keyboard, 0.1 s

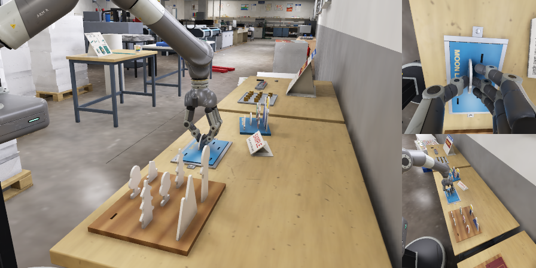R 11 391 1097, 6 100 -2, 95 -6 -31, 1, tips 0 -11 174, 30 21 178, 0 13 175, -30 21 178. Camera 439, 1 33 94, 100 -2 0

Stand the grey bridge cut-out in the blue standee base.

> x1 thumb 0 -4 2 middle 0 7 2
